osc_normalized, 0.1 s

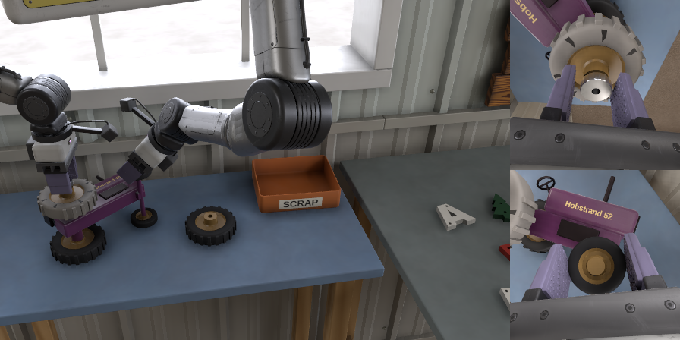R 202 -31 145, 48 50 -72, 73 -69 0, 59. L 172 115 173, 0 0 -100, -91 41 0, 40. Base. Camera -746 175 749, 74 -39 -55, -46 -89 0

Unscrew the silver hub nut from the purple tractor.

[0.000, 0.000, 0.000, 0.000, 0.000, 0.000, -0.05, 0.000, 0.000, 0.000, 0.000, 0.000, 0.000, 0.97, 0.000, 0.000, 0.000]
